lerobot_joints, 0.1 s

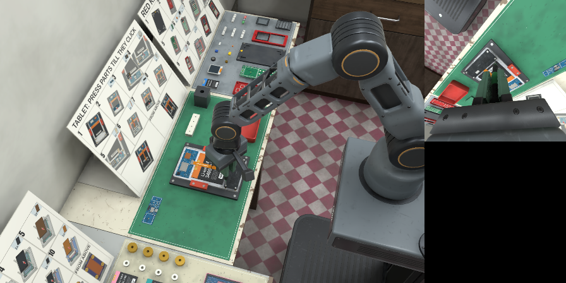R joints -12 29 113 0 39 -136, 471 87 113, 0 0 -100, 54 84 0, 13. Torso joints 522. Base. Camera 294 742 1121, 19 -57 -80, -96 -29 -1
{"j1.pos": -11.9, "j2.pos": 28.5, "j3.pos": 112.7, "j4.pos": 0.2, "j5.pos": 38.7, "j6.pos": -135.8, "grip.pos": 14, "t1.pos": 521.6, "forward.pos": 0.0, "left.pos": 0.0, "turn_left.pos": 0.0}

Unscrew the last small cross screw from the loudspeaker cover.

{"j1.pos": -11.9, "j2.pos": 28.3, "j3.pos": 112.7, "j4.pos": 0.2, "j5.pos": 38.9, "j6.pos": -109.0, "grip.pos": 7, "t1.pos": 521.7, "forward.pos": 0.1, "left.pos": 0.0, "turn_left.pos": 0.0}
